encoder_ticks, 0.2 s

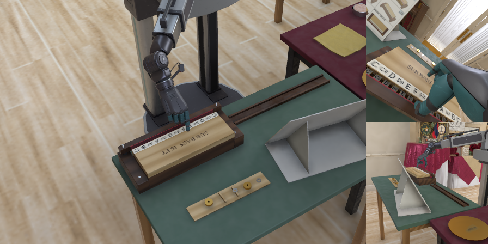R joints 45 77 72 36 -53 -60, 556 -360 133, 6 2 -100, 100 0 6, 45, tips 15 3 121, 15 91 122, 6 36 87, -9 31 78, -18 32 70. Torso joints 696. Base. Camera 1643 -859 1334, -64 30 -71, 48 87 -7
2556,2928,72,2459,1451,1360,45,15,3,121,15,91,122,6,36,87,-9,31,78,-18,32,70,696,0,0,2048

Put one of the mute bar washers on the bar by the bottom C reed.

2497,2932,91,2420,1487,1437,32,15,13,108,15,82,110,6,36,87,-8,31,78,-18,32,70,696,0,0,2048
